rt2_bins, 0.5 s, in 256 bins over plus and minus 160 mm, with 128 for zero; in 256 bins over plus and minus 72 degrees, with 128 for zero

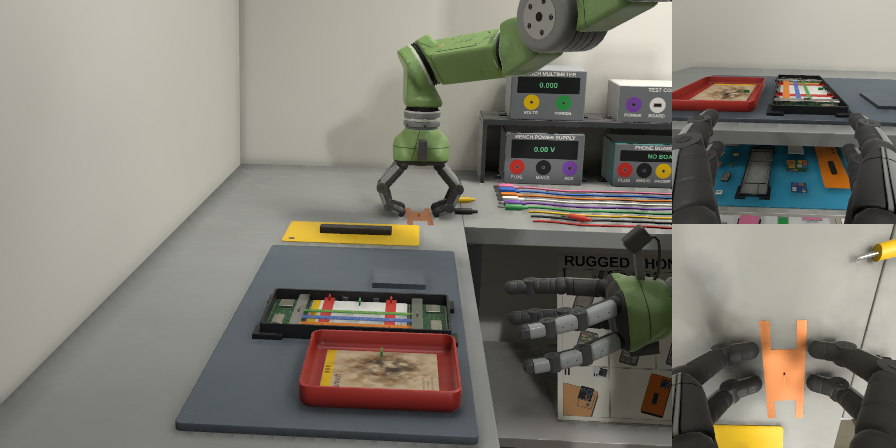R 415 -615 -3, 0 0 -100, -100 -5 0, 43, tips 18 -29 131, 18 29 130, -18 29 130, -18 -30 130. L 302 4 27, 99 1 -17, 1 -100 0, 126, tips 18 74 147, 18 -74 147, -18 -74 146, -18 74 147. Base. Camera 428 1026 379, 7 -97 -24, -100 -8 1

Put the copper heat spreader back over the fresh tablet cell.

0 128 128 128 128 128 128 213 128 131 127 128 123 126 128 122 126 128 134 126 128 128 128 128 128 128 0 128 128 128 128 128 128 128 128 128 128 128 128 128 128 128
